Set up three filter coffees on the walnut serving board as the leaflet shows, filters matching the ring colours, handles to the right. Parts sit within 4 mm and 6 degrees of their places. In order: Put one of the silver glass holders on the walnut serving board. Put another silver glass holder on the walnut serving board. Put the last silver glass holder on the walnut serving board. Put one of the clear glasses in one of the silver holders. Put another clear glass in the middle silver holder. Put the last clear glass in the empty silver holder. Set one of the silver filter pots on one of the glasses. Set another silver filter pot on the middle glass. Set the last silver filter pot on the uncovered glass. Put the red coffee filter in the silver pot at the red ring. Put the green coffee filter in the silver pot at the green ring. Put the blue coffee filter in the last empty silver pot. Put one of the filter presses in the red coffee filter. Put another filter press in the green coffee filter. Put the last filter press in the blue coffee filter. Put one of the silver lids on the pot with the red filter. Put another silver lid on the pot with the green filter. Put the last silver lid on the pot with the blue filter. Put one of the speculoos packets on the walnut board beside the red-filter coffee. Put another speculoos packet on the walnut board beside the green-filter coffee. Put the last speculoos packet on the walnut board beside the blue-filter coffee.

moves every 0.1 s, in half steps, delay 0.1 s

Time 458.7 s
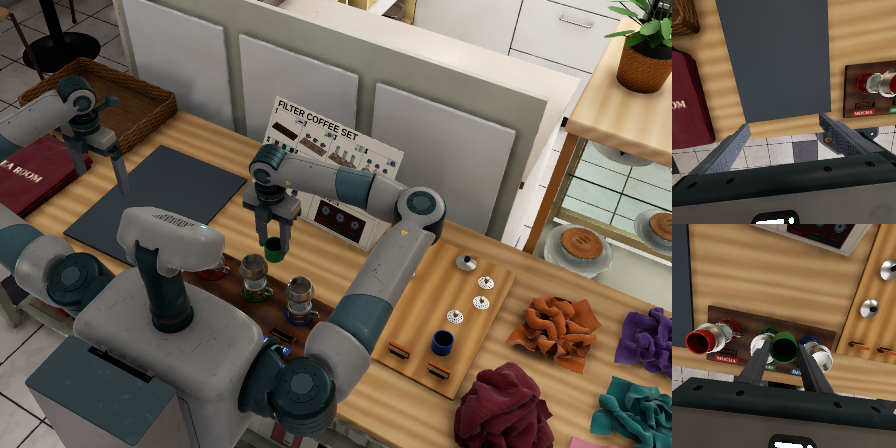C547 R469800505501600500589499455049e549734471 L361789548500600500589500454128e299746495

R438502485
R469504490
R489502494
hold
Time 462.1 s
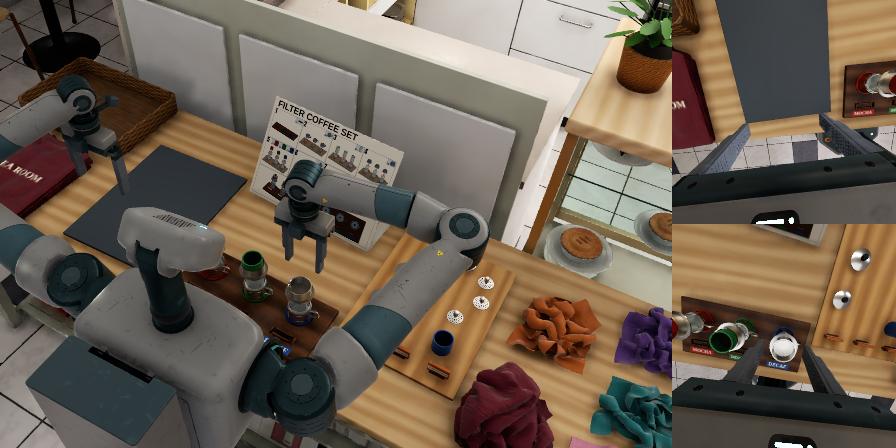C547 R493799492500600500589501455070e570734454 L361789548500600500589500454128e299746495

R624528455
R624530457
R624532457
R622534457
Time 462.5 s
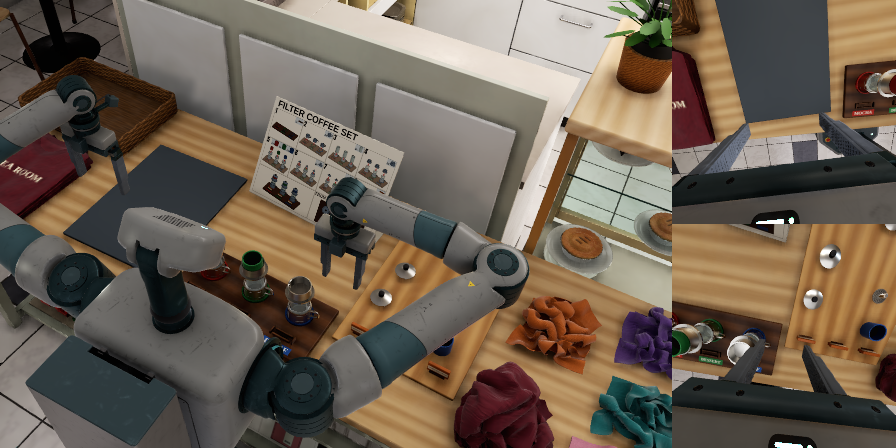C547 R516804484500600500589501455070e586739435 L361789548500600500589500454128e299746495

R622536457e553524388
R622538457
R622540457
R619542458
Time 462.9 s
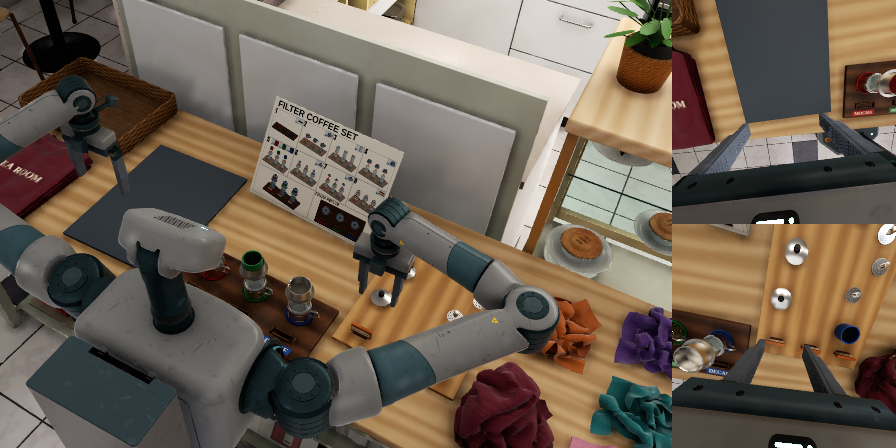C547 R538810477500600500589500455070e596744415 L361789548500600500589500454128e299746495

R619544458
R619546458
R615550460e514516411
R606550462e508514424
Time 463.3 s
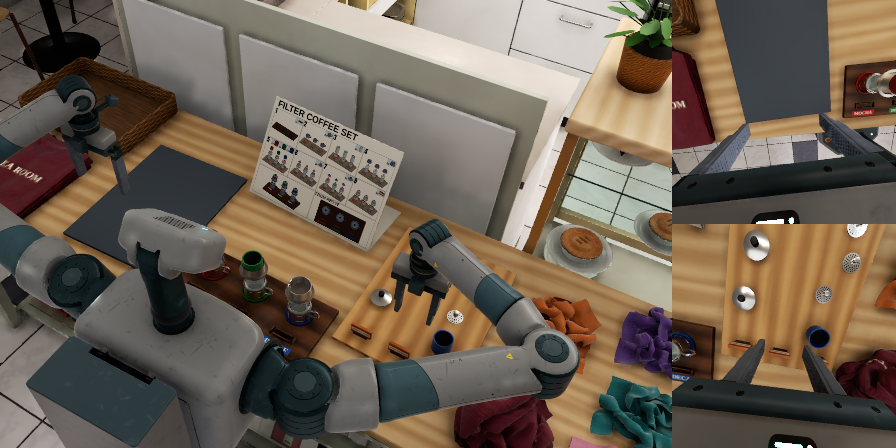C547 R559818470499600500589500455070e601750396 L361789548500600500589500454128e299746495

R581544470
R555536479
R526522490
hold
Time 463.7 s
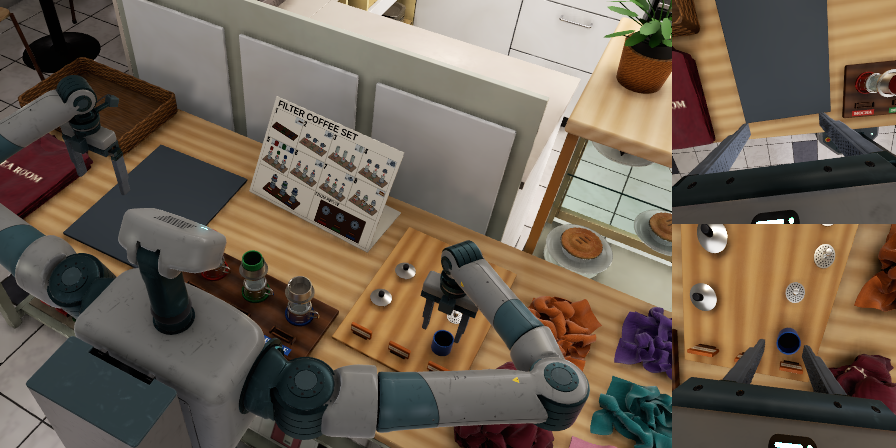C547 R575827465499600500589500455070e602752384 L362789547500600500589500454128e299746495

hold
hold
hold
R500498498
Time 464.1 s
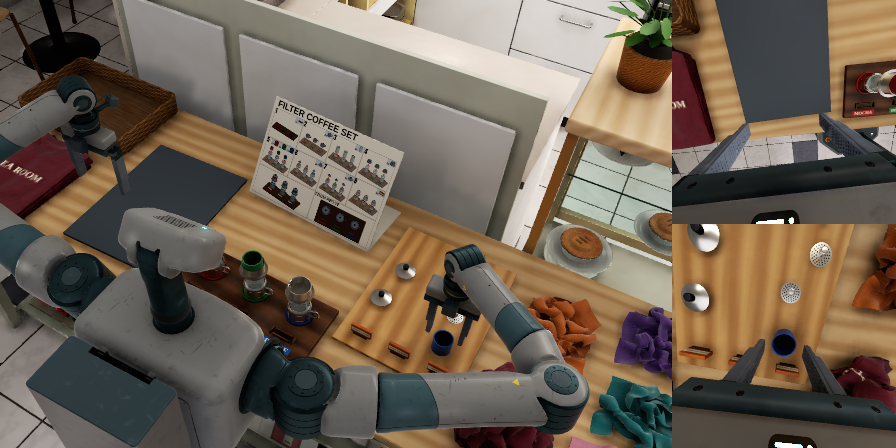C547 R576828464500600500589500455070e602753384 L361789548500600500589500454128e299746495

R500504498
R498516498
R498526498
R498532498
R500528498
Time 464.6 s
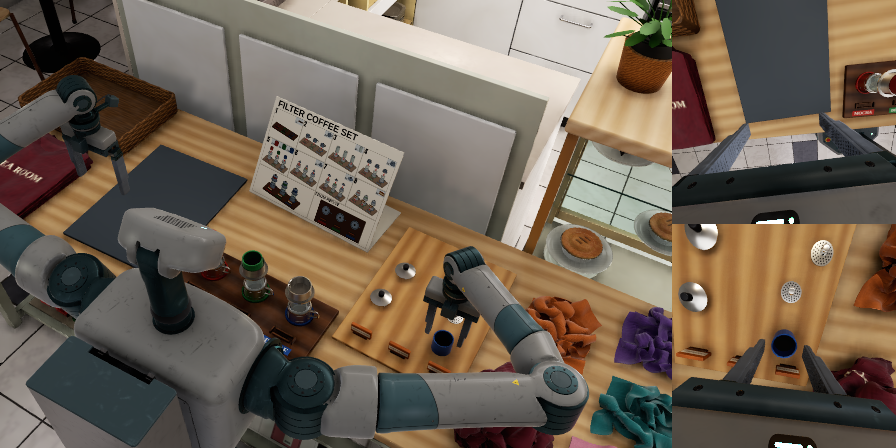C547 R576831464500600500589500455070e602754384 L361789548500600500589500454128e299746495

R500518498
R500508498
hold
hold
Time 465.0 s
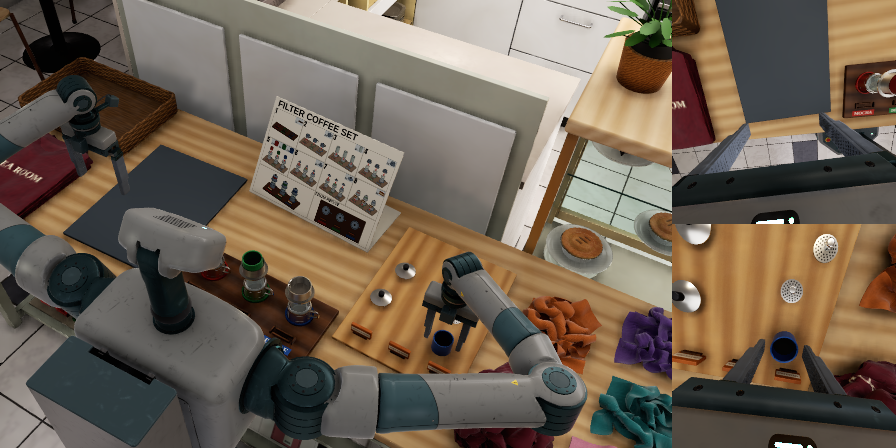C547 R576835464500600500589500455070e602755384 L361789548500600500589500454128e299746495

R500500498500500500477
hold
hold
hold
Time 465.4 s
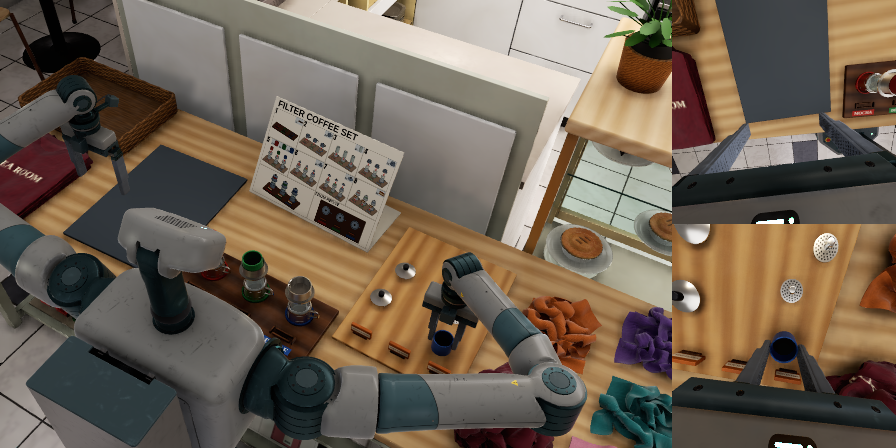C547 R576835464500600500589500455049e602755384 L361789548500600500589500454128e299746495

R498496498
R494484499500500500497
R483468503
R455450510
R426440517
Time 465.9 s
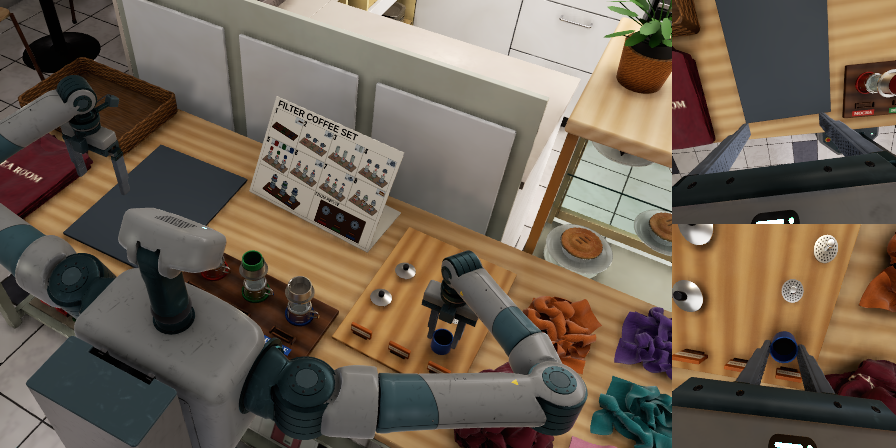C547 R575833465500600500589500455049e602755385 L362789548500600500589500454128e299746495

R402436523
R390436525e492474580
R386440526e486470589
R386442526e481468596 Le502498502
